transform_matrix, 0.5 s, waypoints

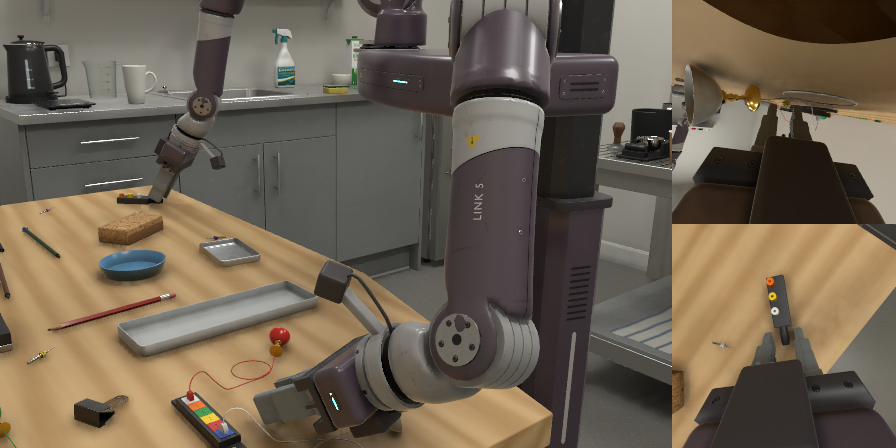R 463 -497 25, 45 -22 -87, -44 -90 0, 29. L 418 417 25, 53 -69 -49, 79 62 -1, 21. Base. Camera 545 968 355, -30 -91 -27, -95 31 0
right matrix: 0.780 -0.440 0.446 0.463 -0.382 -0.898 -0.217 -0.497 0.496 -0.001 -0.869 0.025; gripper: 0.029
left matrix: -0.315 0.786 0.532 0.418 0.380 0.618 -0.688 0.417 -0.869 -0.015 -0.494 0.025; gripper: 0.021
base: 0.000 0.000 0.000

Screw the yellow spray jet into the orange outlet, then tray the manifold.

right matrix: 0.780 -0.440 0.445 0.463 -0.383 -0.898 -0.218 -0.497 0.495 -0.001 -0.869 0.019; gripper: 0.023
left matrix: -0.316 0.784 0.534 0.418 0.382 0.621 -0.685 0.418 -0.868 -0.013 -0.496 0.020
